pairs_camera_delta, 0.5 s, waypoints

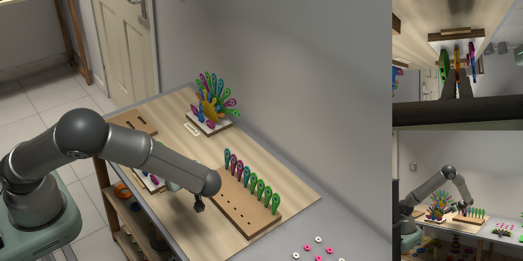R -80 126 1184, -48 -3 88, -82 38 -43, 5. Camera 971, 0 -76 -65

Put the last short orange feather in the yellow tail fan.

position x=-6 y=+0 z=+12 grip=+1
